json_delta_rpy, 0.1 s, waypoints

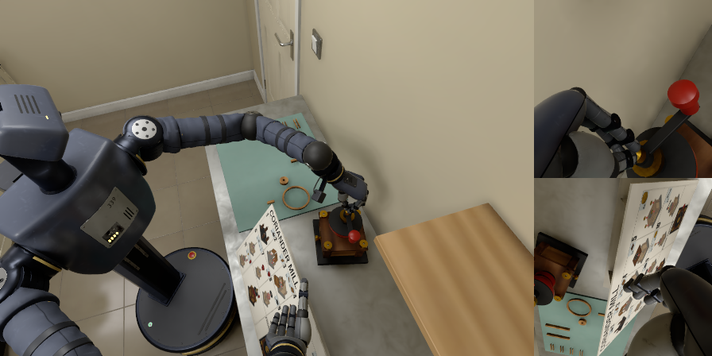R 622 7 375, -24 94 -24, 1 -25 -97, 96, tips 15 -12 123, 21 106 124, 4 106 125, -13 107 122, -28 104 102. L 651 329 246, 1 0 -100, -98 -18 -1, 0, tips 15 -42 124, 24 -51 126, 6 -50 125, -10 -41 61, -21 -40 55. Base. Camera 660 -136 1019, -29 50 -82, 91 41 -7

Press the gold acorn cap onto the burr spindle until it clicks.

{"right": {"position": {"x": 1.1, "y": 0.8, "z": -1.0}, "rotation": {"roll": -0.1, "pitch": 0.0, "yaw": 0.6}, "thumb": {"thumb_x": -0.1, "thumb_y": 0.0, "thumb_z": 0.0}, "ring": {"ring_x": 0.0, "ring_y": -0.1, "ring_z": 0.0}}, "left": {"position": {"x": 0.2, "y": 0.2, "z": -9.5}, "rotation": {"roll": 0.6, "pitch": 1.2, "yaw": 0.0}, "thumb": {"thumb_x": 0.9, "thumb_y": -6.5, "thumb_z": -2.0}, "index": {"index_x": -0.6, "index_y": 1.9, "index_z": -0.7}, "middle": {"middle_x": 0.0, "middle_y": 2.6, "middle_z": -0.8}, "ring": {"ring_x": 0.0, "ring_y": -0.9, "ring_z": -1.5}, "little": {"little_x": 0.6, "little_y": 0.5, "little_z": 0.2}}, "base": {"forward": -0.1, "left": 0.1, "turn_left": 0.0}}
